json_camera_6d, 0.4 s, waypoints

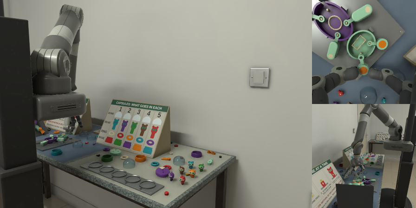R -504 166 1488, -1 98 20, -1 -20 98, 17, tips 0 -22 158, 30 116 164, 0 18 160, -30 116 165. Base. Camera 441, 1 -99 -15
{"arm": {"position": [-0.504, 0.166, 1.488], "rotation": [-1.000, -0.006, -0.010, -0.009, -0.199, 0.980], "gripper": 0.017, "thumb": [0.000, -0.022, 0.158], "index": [0.030, 0.116, 0.164], "middle": [0.000, 0.018, 0.160], "ring": [-0.030, 0.116, 0.165]}, "base": [0.000, 0.000, 0.000]}

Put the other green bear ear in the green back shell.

{"arm": {"position": [-0.506, 0.170, 1.487], "rotation": [-1.000, -0.010, 0.016, 0.017, -0.199, 0.980], "gripper": 0.002, "thumb": [0.000, -0.020, 0.157], "index": [0.030, 0.119, 0.162], "middle": [0.000, 0.015, 0.159], "ring": [-0.030, 0.119, 0.162]}, "base": [0.000, 0.000, 0.000]}
